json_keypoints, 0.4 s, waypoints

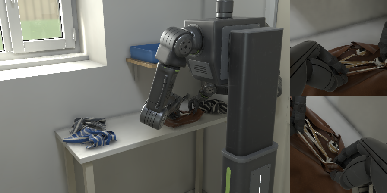R 430 -179 831, 7 2 -100, 99 7 7, 0, tips 14 35 102, 20 49 105, 5 47 105, -9 36 47, -18 35 43. L 438 -77 833, 7 -55 -83, -100 0 -9, 0, tips 14 -33 104, 22 -42 106, 3 -43 104, -11 -38 102, -23 -40 91. Base. Camera -828 902 1420, 82 -50 -29, -53 -85 -3
{"right": {"points": [421.5, -181.1, 950.9, 420.1, -180.0, 830.5, 440.0, -178.5, 832.0], "thumb": [14.0, 35.4, 102.1], "index": [19.9, 48.5, 105.0], "middle": [5.3, 47.2, 104.5], "ring": [-8.6, 36.1, 47.2], "little": [-18.4, 35.3, 42.9]}, "left": {"points": [429.3, -10.9, 932.9, 428.2, -76.7, 832.1, 448.2, -76.6, 833.8], "thumb": [13.7, -33.3, 103.8], "index": [22.1, -42.0, 105.5], "middle": [3.2, -42.5, 104.5], "ring": [-10.8, -38.5, 102.3], "little": [-22.8, -39.8, 91.4]}, "base": [0.0, 0.0, 0.000]}

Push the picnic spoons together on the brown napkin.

{"right": {"points": [421.2, -179.5, 951.0, 419.5, -179.6, 830.6, 439.4, -178.3, 832.0], "thumb": [14.0, 42.1, 100.2], "index": [18.8, 42.3, 102.9], "middle": [4.5, 41.9, 102.6], "ring": [-9.0, 35.6, 46.8], "little": [-18.1, 35.3, 43.0]}, "left": {"points": [429.2, -11.2, 933.0, 428.0, -77.0, 832.1, 448.1, -76.9, 833.8], "thumb": [14.7, -47.8, 97.8], "index": [16.7, -30.3, 100.7], "middle": [3.3, -39.7, 103.3], "ring": [-10.8, -38.4, 102.3], "little": [-23.5, -40.5, 92.2]}, "base": [0.0, -0.1, 0.000]}
